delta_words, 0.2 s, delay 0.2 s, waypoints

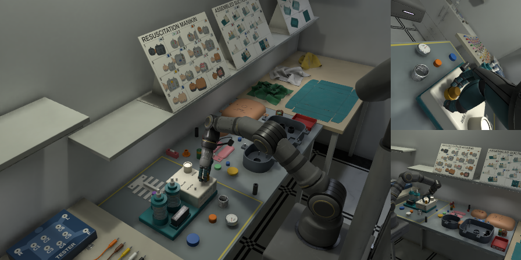R 39 918 1058, 0 100 1, -43 1 -90, 31, tips 13 17 104, 20 60 105, 5 61 105. Base. Camera 1018, 0 55 84, 100 0 0

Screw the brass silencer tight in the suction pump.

R right 1 down 1 near 1 ccw 14 tipright 1 close 12t500503500i500491500m500492500 B500500500
